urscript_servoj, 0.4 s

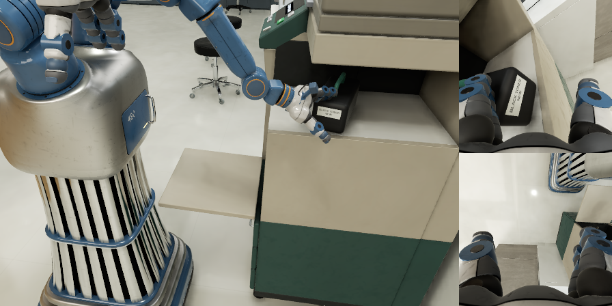R joints 11 -7 -14 112 -22 67 -108, 300 -401 1188, 0 0 -100, 0 100 0, 115, tips 0 -72 116, 15 70 117, -15 70 117. L joints -37 87 -40 79 43 -31 58, 703 36 909, 90 15 -41, -7 -88 -47, 115, tips 0 72 116, 15 -71 117, -9 -73 116. Torso joints 250. Camera 565 -841 1330, -12 83 -54, 99 15 1
servoj([0.1999, -0.1230, -0.2377, 1.9622, -0.3757, 1.1717, -1.8832]) # right
rq_move(0) # right
set_thumb([0.000, -0.072, 0.116]) # right
set_index([0.015, 0.070, 0.117]) # right
set_middle([-0.015, 0.070, 0.117]) # right
servoj([-0.6495, 1.5181, -0.6931, 1.3814, 0.7591, -0.5444, 1.0113]) # left
rq_move(0) # left
set_thumb([0.000, 0.072, 0.116]) # left
set_index([0.015, -0.071, 0.117]) # left
set_middle([-0.009, -0.073, 0.116]) # left
set_torso([0.250])

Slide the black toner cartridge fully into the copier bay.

servoj([0.1990, -0.1211, -0.2363, 1.9602, -0.3758, 1.1729, -1.8811]) # right
servoj([-0.5926, 1.3979, -0.6078, 1.6622, 0.3945, -0.7652, 1.2184]) # left
set_middle([-0.023, -0.063, 0.120]) # left
